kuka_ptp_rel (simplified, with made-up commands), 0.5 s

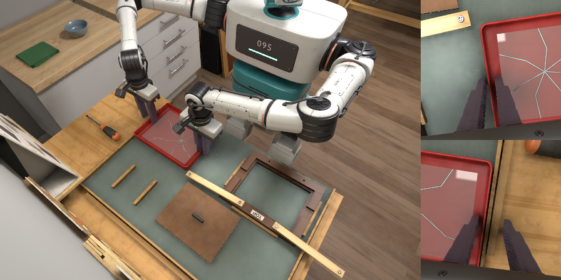R joints 111 64 -117 115 -85 79 48, 406 -306 31, 0 1 -100, 0 -100 -1, 41. L joints 98 4 -102 90 99 -79 -95, 407 -49 30, 0 -1 -100, 1 -100 1, 16. Torso joints 376. Base. Camera 800 295 798, -46 -37 -81, -59 80 -2

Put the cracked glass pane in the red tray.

R: PTP_REL {A1 -0.74, A2 0.54, A3 -0.23, A4 -0.45, A5 -0.67, A6 -0.53, A7 -0.86}
R: GRIP(42.0)
L: PTP_REL {A1 -0.52, A2 0.95, A3 -0.41, A4 0.96, A5 -0.72, A6 0.46, A7 0.08}
L: GRIP(17.0)
